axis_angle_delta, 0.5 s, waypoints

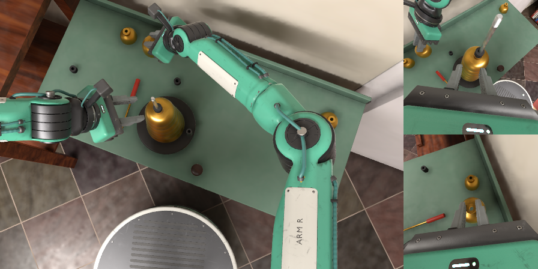R 758 69 100, 25 59 -77, 92 -40 0, 20. L 532 64 248, 30 -57 -76, -89 -46 -1, 36. Base. Camera 368 -99 1081, 14 1 -99, 9 -100 1

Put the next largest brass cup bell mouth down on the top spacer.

right position: -8.2 -2.0 18.0; rotation: 0.02 0.01 1.00 15.8; gripper: 0.0
left position: 9.1 15.1 -11.0; rotation: 0.00 0.00 1.00 28.7
base: 0.0 0.0 0.0
